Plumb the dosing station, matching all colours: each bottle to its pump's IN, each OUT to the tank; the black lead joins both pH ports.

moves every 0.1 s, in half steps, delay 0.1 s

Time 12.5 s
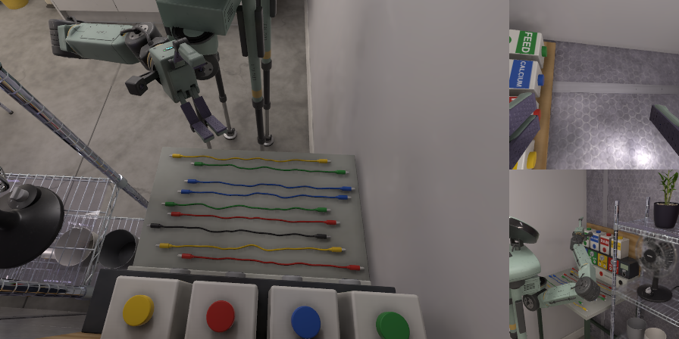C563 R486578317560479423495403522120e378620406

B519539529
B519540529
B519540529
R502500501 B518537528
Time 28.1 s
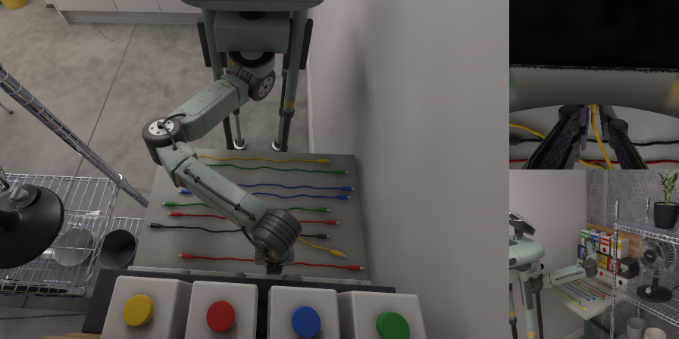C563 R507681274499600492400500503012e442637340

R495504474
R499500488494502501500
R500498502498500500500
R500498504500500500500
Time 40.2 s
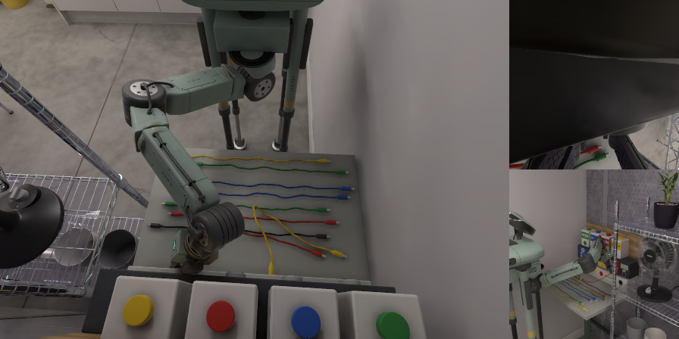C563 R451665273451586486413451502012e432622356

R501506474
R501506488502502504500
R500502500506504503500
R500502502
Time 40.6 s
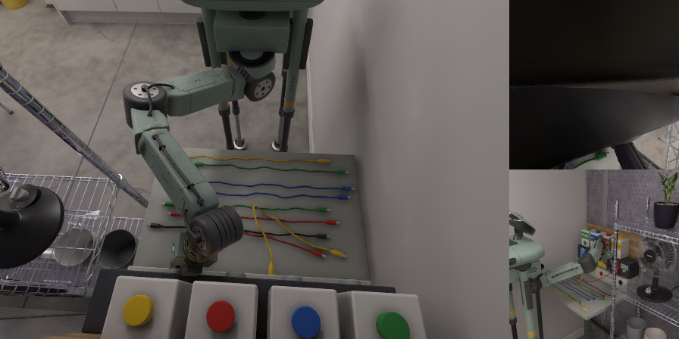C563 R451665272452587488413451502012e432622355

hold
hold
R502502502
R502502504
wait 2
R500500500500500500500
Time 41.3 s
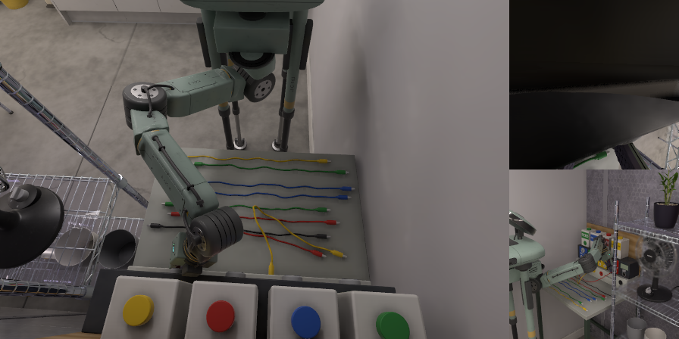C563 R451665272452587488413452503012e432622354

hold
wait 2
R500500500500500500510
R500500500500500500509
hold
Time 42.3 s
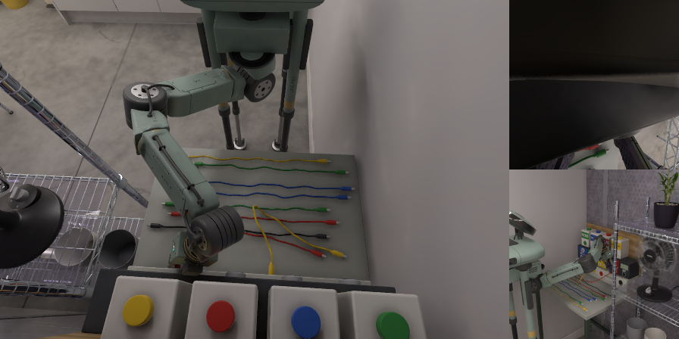C563 R452663275451587490413451502021e432621355

R535470579503476490500e462482559
R547476581502466486500
R560488556502468486500
R565498527505474487500
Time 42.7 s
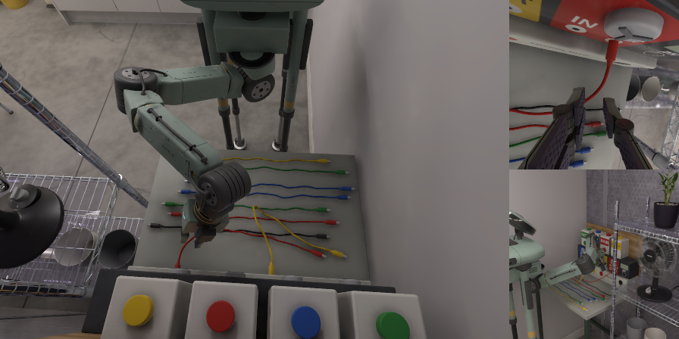C563 R462658289461590482411458483021e425620365

R559504506505480491500
R562506497505478491500e513506476
R582512493507472489500e520510466
R592516492507468487500e522516461
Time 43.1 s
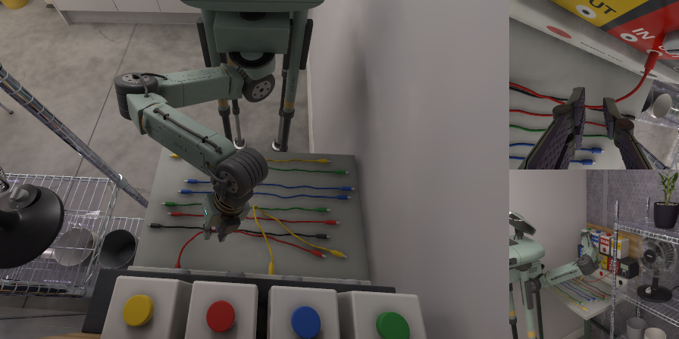C563 R474659290469593480412464469021e427621362

R580518493505472489500e520516466
R560516495505478491500e517514472
R560516495505480491500e517516472
R570520492507476489500e524518465
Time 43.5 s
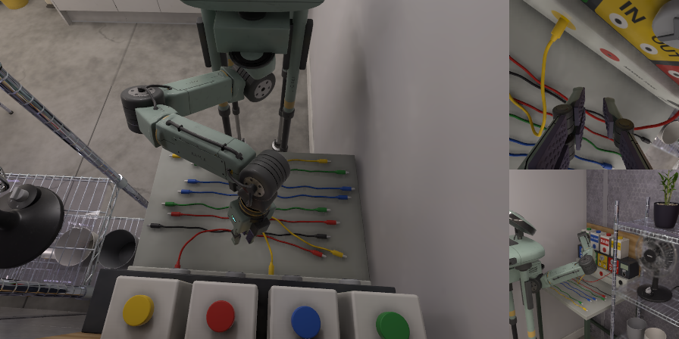C563 R492663288481596479418473449021e432625353

R586524493509470489500e532522458
R588524492509468489500e537522456
R572520494507474493500
R556514496505480493500
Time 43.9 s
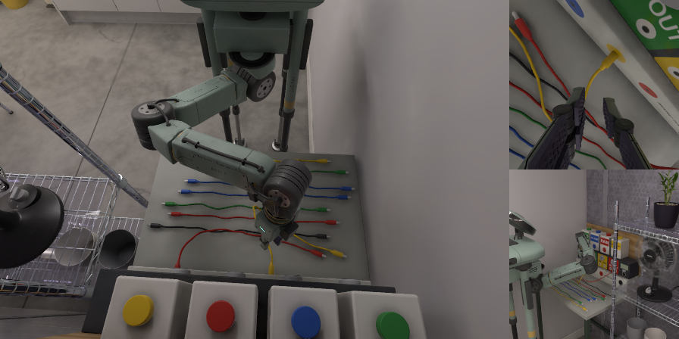C563 R509668287491598482429481432021e440629344

R564516495507478493500
R578522493509472493500
R586526494511470493500e552520460
R582524495509470493500e552516464
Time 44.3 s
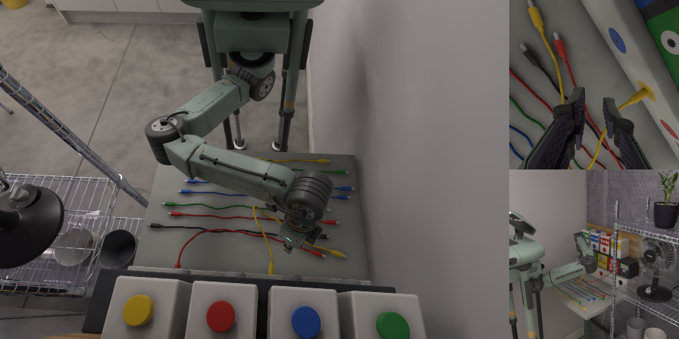C563 R525672285499599489443490418021e449633336

R562516495508478495500e541514473
R550516496508482495500e536514478
R554524494508480495500
R553532492508478495500
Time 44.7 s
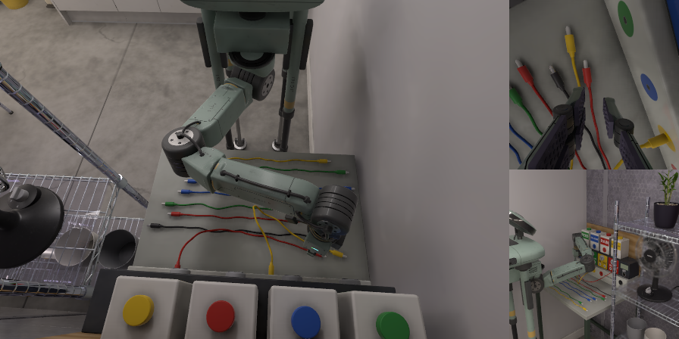C563 R535676285503600494455496411021e456635332

R533532492506484497500
R509526495502492500500
R500512498500496500500
R500504500
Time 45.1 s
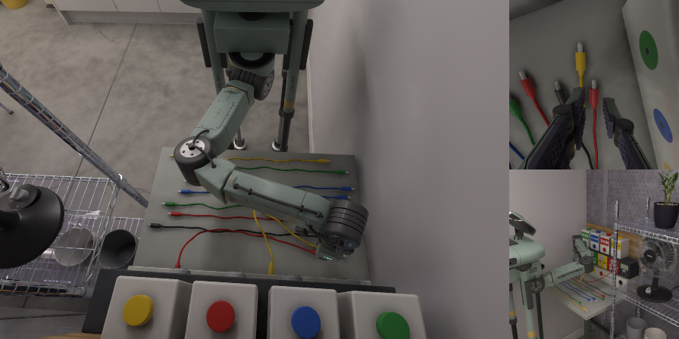C563 R541682283505600498465500407021e462641328

hold
R500500500
R494504503500500498500
R481518508
R469532511500500498500
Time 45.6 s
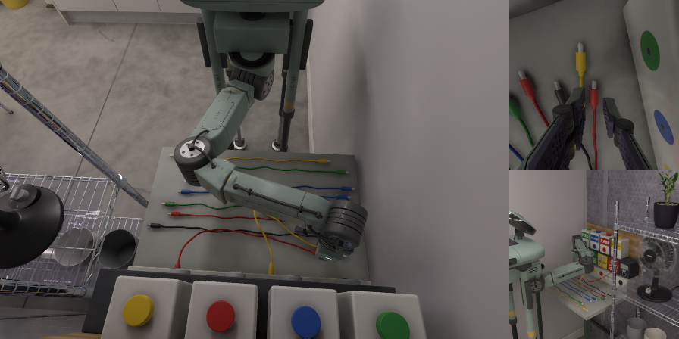C563 R541682283505600498465500406021e461641328

R469538511500500496500e461518514
R479540508
R488538503
R500532500
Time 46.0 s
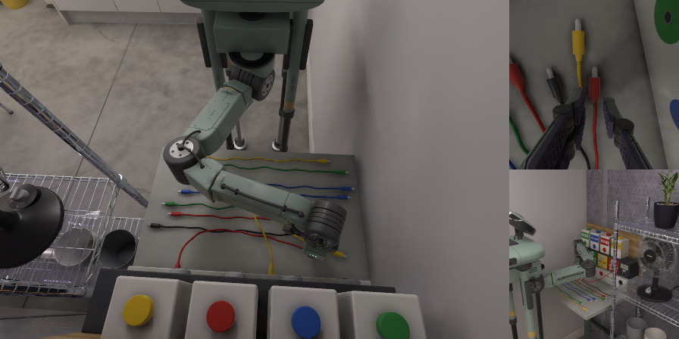C563 R535690286507600498465500406021e454645331

R508520497
R512510497500500500479
R512510497
hold
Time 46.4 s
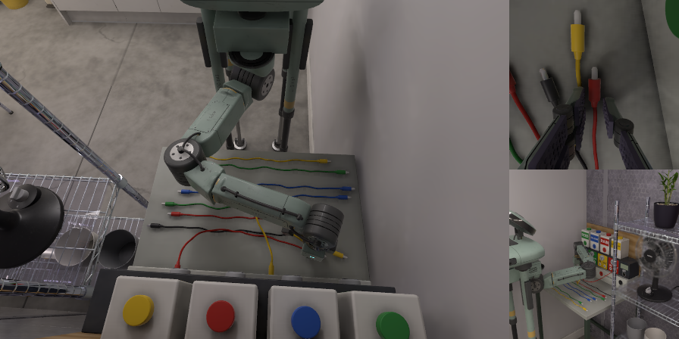C563 R536693285507600498465501406018e455647330

hold
hold
hold
hold
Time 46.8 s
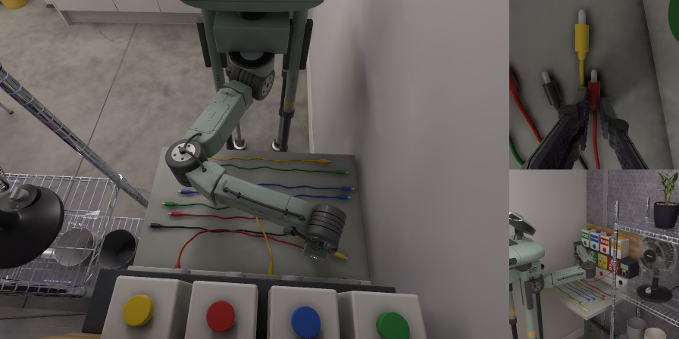C563 R537693286507600498465501406013e455647330

hold
hold
hold
R500502498500500500500
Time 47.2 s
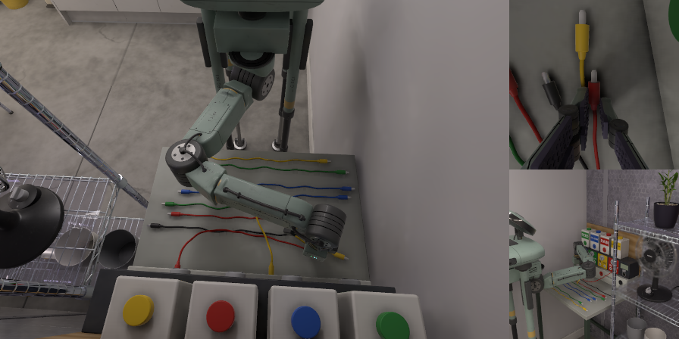C563 R537693286507600498465501406012e455647330

hold
hold
hold
R500500500500500500500
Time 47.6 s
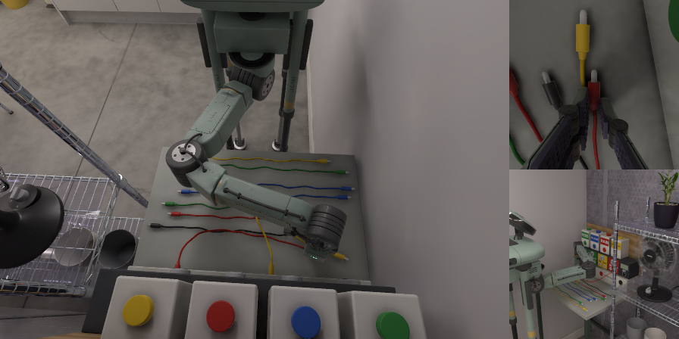C563 R537693285507600499465501406012e455647330

hold
hold
hold
R500500500500500500510
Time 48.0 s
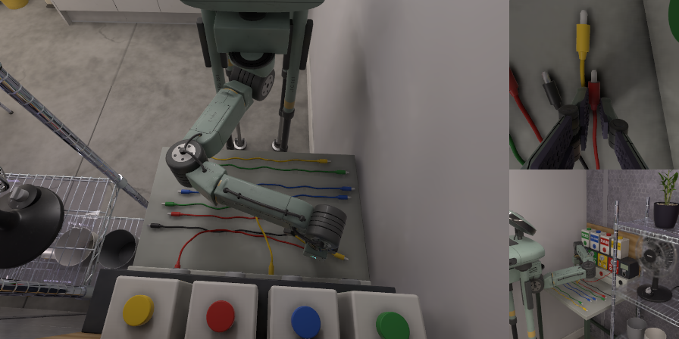C563 R537693286507600499465501406012e455647330

hold
hold
hold
R500502500
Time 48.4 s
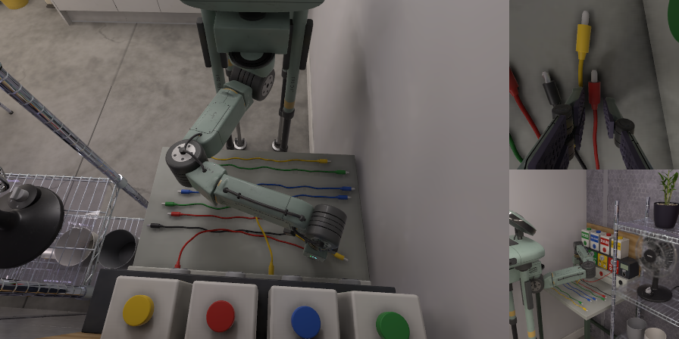C563 R536693286507600499465501406022e455647330

hold
hold
R502486498498500498500
R504470496
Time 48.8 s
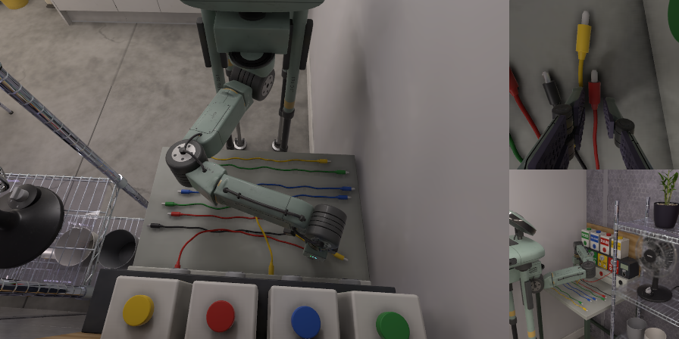C563 R536693286507600499465501406022e455647330

R507450493
R515442492
R523456491
R527484491e529482491
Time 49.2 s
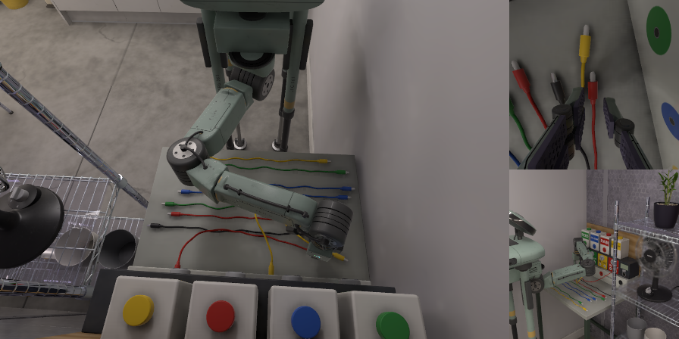C563 R538684284508600498465501406022e457643330

R517496492e514492496
Re504496500
hold
hold
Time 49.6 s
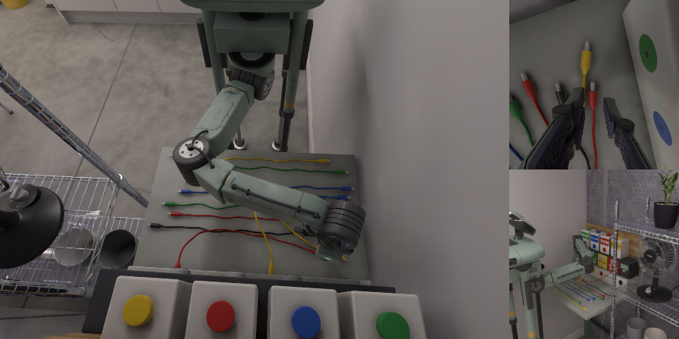C563 R542681283507600498465501406022e461641328

R477506509498500500500
R453512515
R442520519500498500500
R446528518
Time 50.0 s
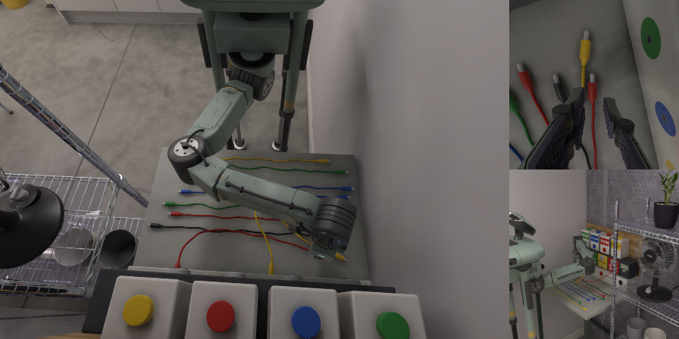C563 R537682284507600497465500406022e456642330

R461534514500498500500
R479536506e477516511
R492538503e489512505
R500536500
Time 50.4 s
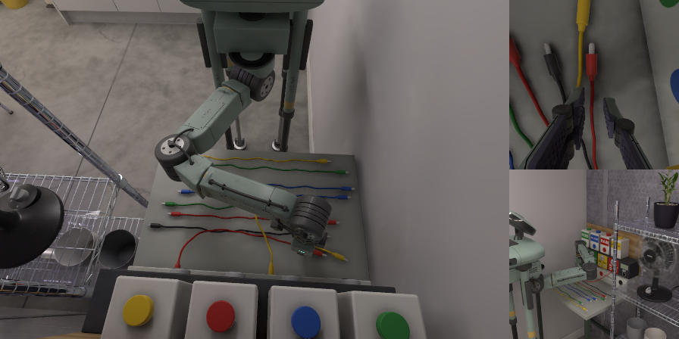C563 R528689287508600497466499406022e448647334

R514522496
R524508495
R529504493
R531504489
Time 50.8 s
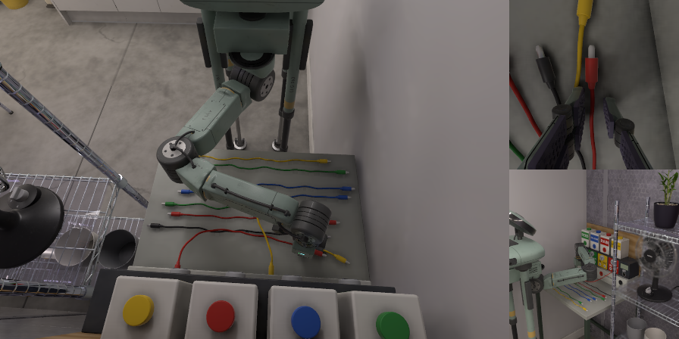C563 R531694287508600497466500406022e449649333

R527504489
R521504492
R512504497
hold
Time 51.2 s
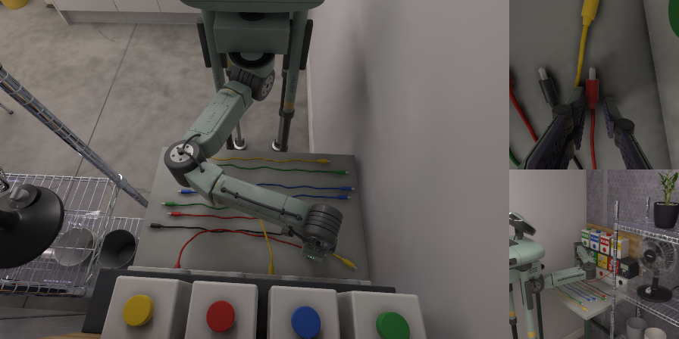C563 R536694285508600497466500406022e454649331

R504504500
R502504500500500500478
hold
hold
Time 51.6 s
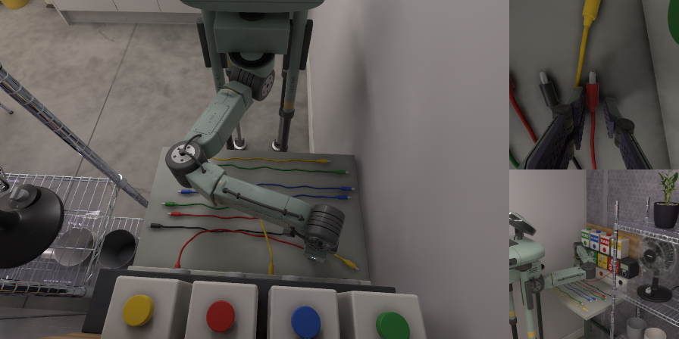C563 R537694285508600497467500406021e454649330

hold
hold
hold
hold
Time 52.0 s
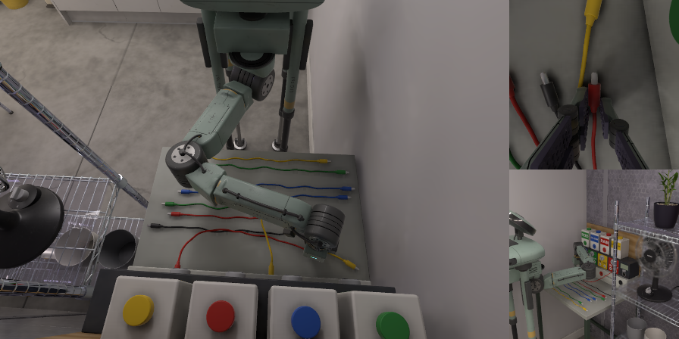C563 R537694285508600497467500406013e454649330

hold
hold
hold
R500476498500504502500
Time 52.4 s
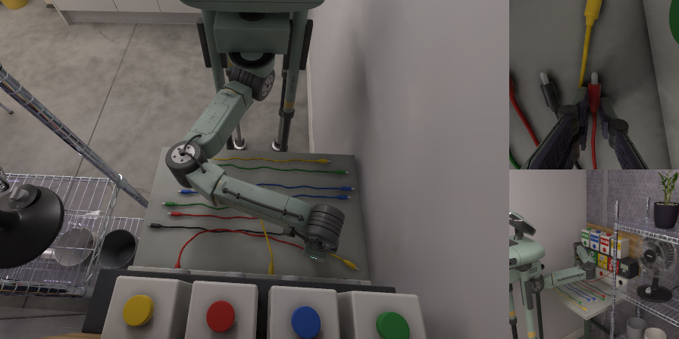C563 R537694285508600497467500406012e454649330

R500452498500506502500e504470502
R500444500502510500500e506464501
R498450500504514498500e506470501
R492442501504522498500
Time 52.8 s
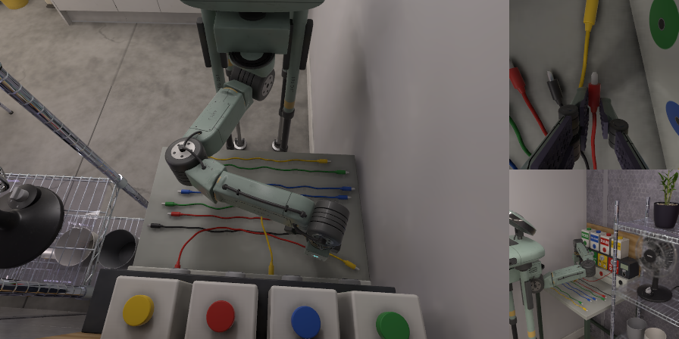C563 R537685285508600498461501408012e456643331

R484426502506532497500
R468406506508540495500
R453396507507546493500e475448527
R437404509507546493500e464450534
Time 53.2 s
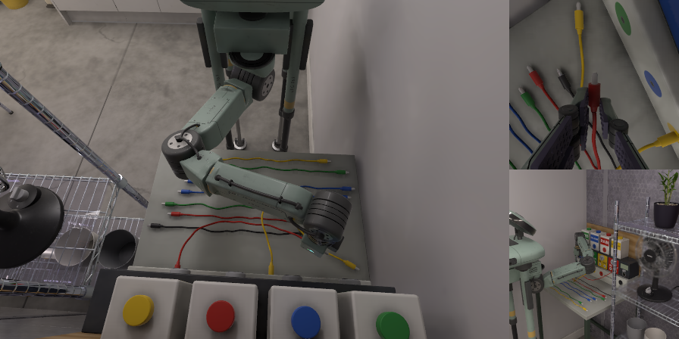C563 R532668286511599500440506420012e453634334

R427418510508546495500e460458537
R437452509506534495500
R449480508504524496500
R447500508504524496500
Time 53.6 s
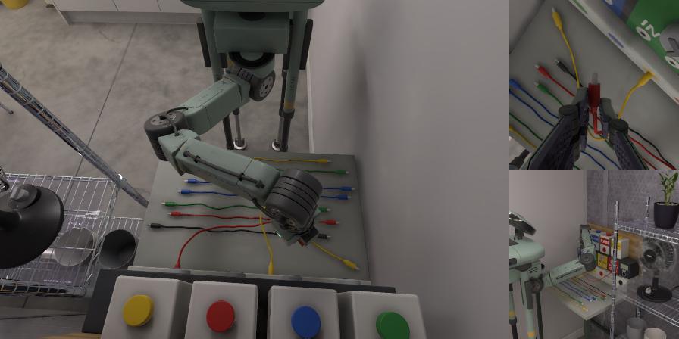C563 R519654287514599500421511440012e446629340

R437506509504526496500
R436510507504526496500e452506538
R442512506504524498500e455490545
R447518508502522498500e457484549
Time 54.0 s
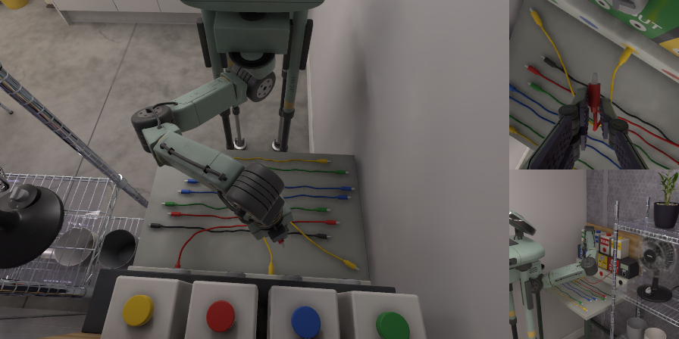C563 R505655289518598499411516458012e434630349

R447524508502524496500e457498547
R443536508501528494500e453520545
R441548509503530494500e451532548
R450546506502526496500
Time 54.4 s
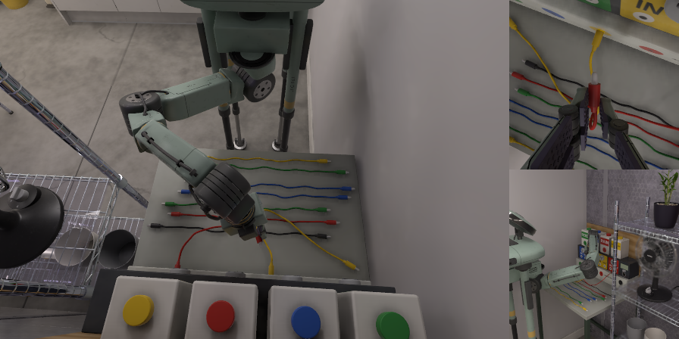C563 R495660291521598497406519473012e426631357

R464538502500520496500
R469548491500524496500
R468558481501530494500
R479550476501524494500e489522509
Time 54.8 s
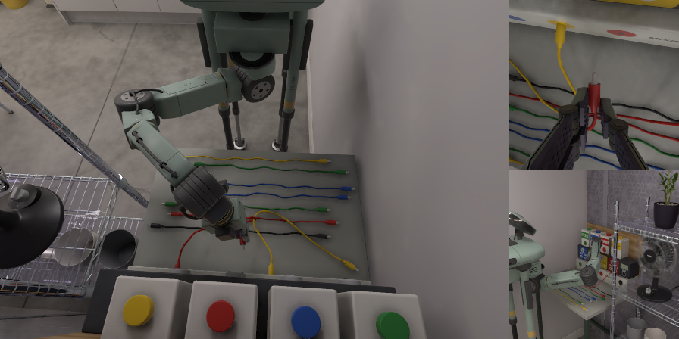C563 R486670291523597493403523491012e419638364

R491536473500516496500
R501528470
R504528467
R504520477
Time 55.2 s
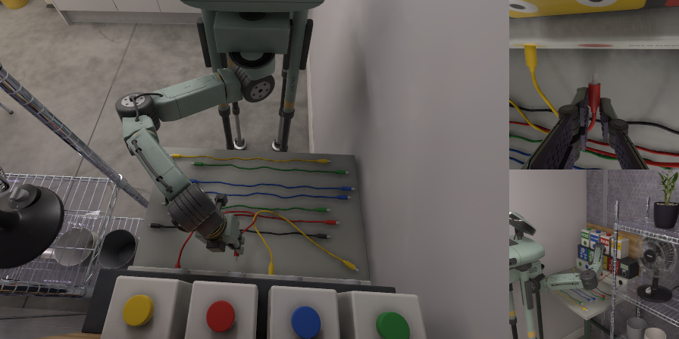C563 R483679285526596490404526504012e419642364

hold
hold
hold
hold
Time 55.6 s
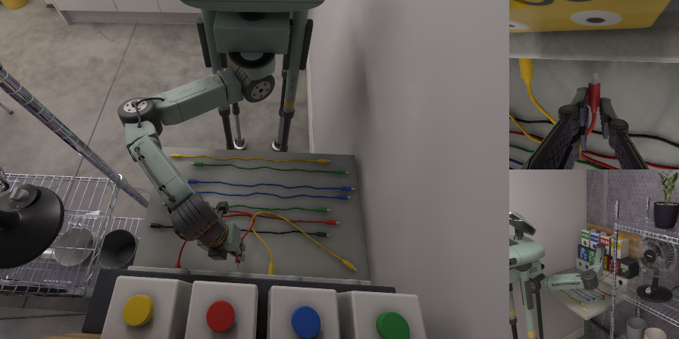C563 R484681282525596490403526504012e420643362

hold
hold
R500498502
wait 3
R499500488
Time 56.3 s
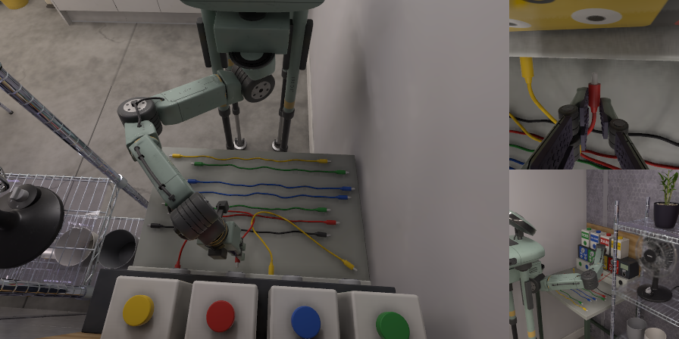C563 R484681283525596490403526504012e420643362

R500500480500502500500
R500502478
R500500484
R498500484
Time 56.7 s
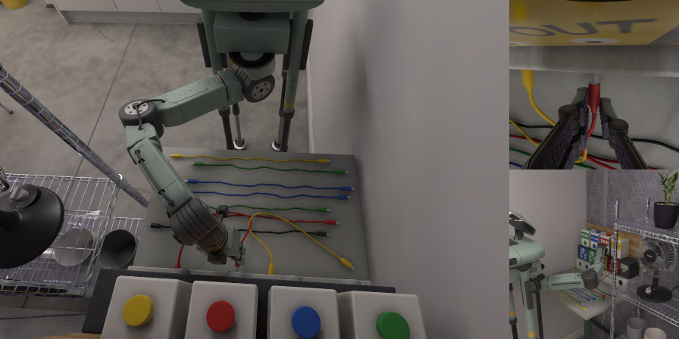C563 R484681279525596490404526505012e421643360

R498500484496500500500
R498502478494502501500
R497504474494502501500
R497504470494502501500
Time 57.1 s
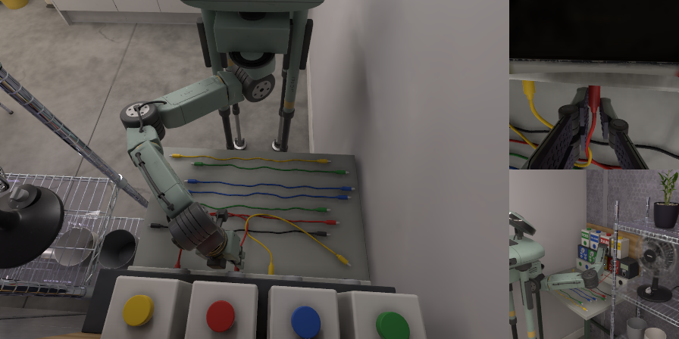C563 R483681277525596489403526504012e422643358

R496504466e507498491
R497504470e504494498
R497504476
R499502490496502500500
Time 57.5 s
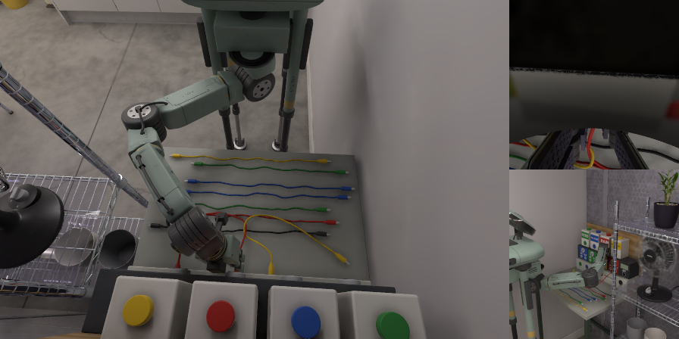C563 R483681275525596490403526504012e423643357

R500500502498502500500
R500500504500502500500
hold
hold
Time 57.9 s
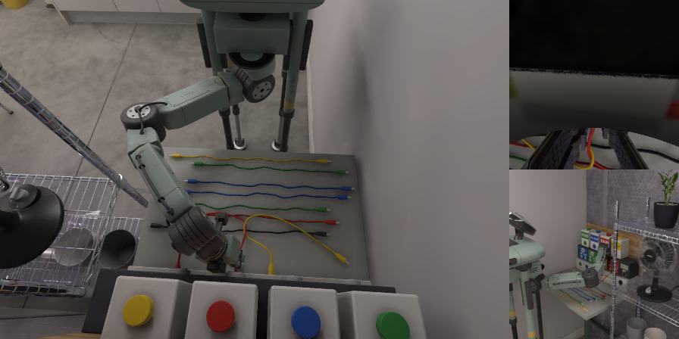C563 R483681275525596490403525505012e423643357

R500498504500500500510
R500498504500500500509
hold
hold
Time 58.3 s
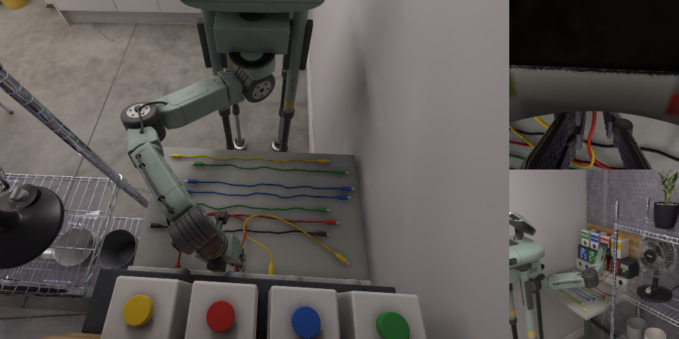C563 R484681276525596490403525504022e423643357

R498498502
R495480513
R491458527
R488438540e487468528
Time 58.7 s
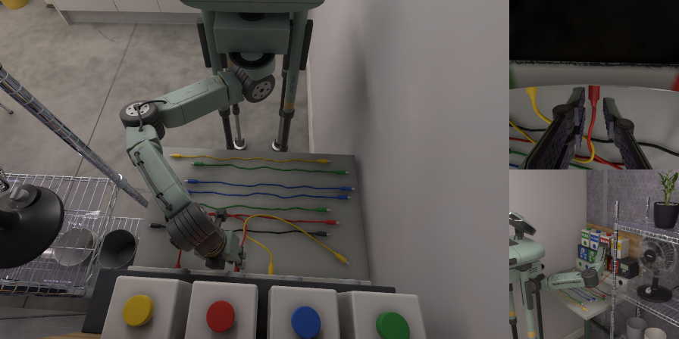C563 R483677279525596490403525505021e422641359

R487426544500498500500e487462532
R490438535500494502500e494470521
R497456527500490502500e499476512
R513462523500484504500e506478501
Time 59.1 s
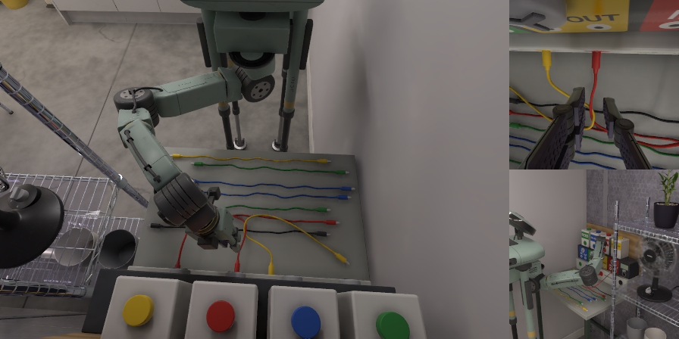C563 R481664286524597490403525501022e420634364

R527458523501482506500e513474492
R540468514500482504500
R547486503500484504500
R554500496498484504500
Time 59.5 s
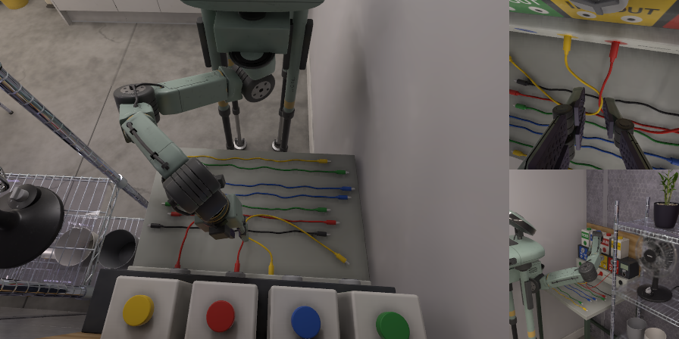C563 R487657290522597493403522490022e422631363

R564504495498484504500
R576510494499480506500e540490457
R582516493497476506500e545488455
R570516492496480504500
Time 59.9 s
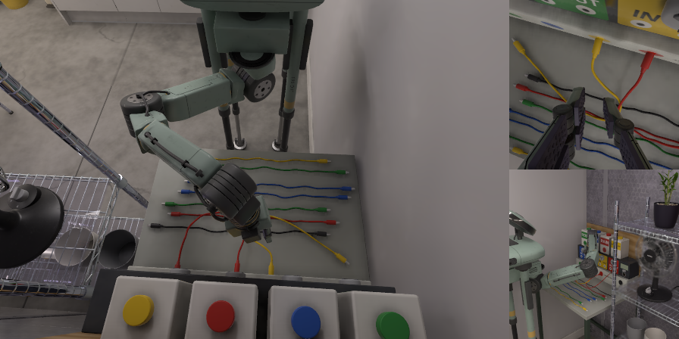C563 R504659288518598495405516474022e432628352

R552512494498484502500
R554516496498484504500
R568522495496480504500
R580526493494478505500e550500460
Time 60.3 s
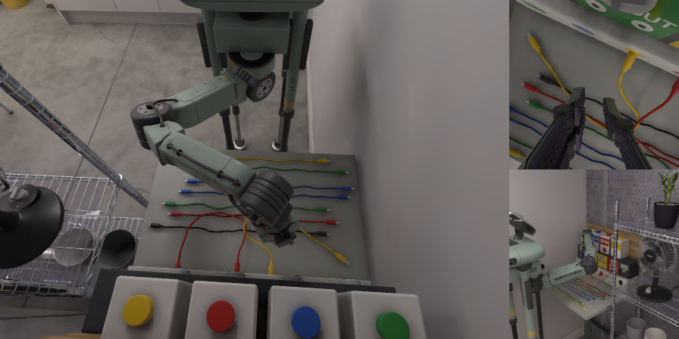C563 R516663287516599495409513461021e440629344

R580526493494476505500e552498462
R564520495496482504500e543498471
R546514495498486502500
R558518494496482502500
